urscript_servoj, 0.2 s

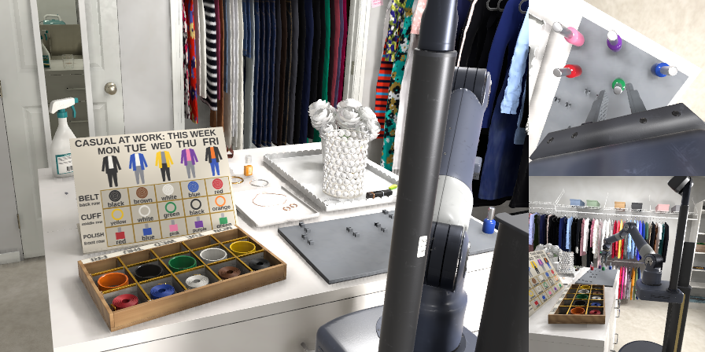R joints 46 53 56 0 58 1, 498 -451 1019, 15 -15 -98, -72 -69 0, 35. Torso joints 580. Base. Camera -624 626 1592, 86 -37 -34, -39 -92 3
servoj([0.7986, 0.9287, 0.9779, -0.0044, 1.0208, 0.0097])
rq_move(174)
set_torso([0.580])
set_base([0.000, 0.000, 0.0000])

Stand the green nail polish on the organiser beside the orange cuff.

servoj([0.7983, 0.9552, 0.9950, -0.0045, 0.9771, 0.0101])
set_base([0.000, 0.000, -0.0001])
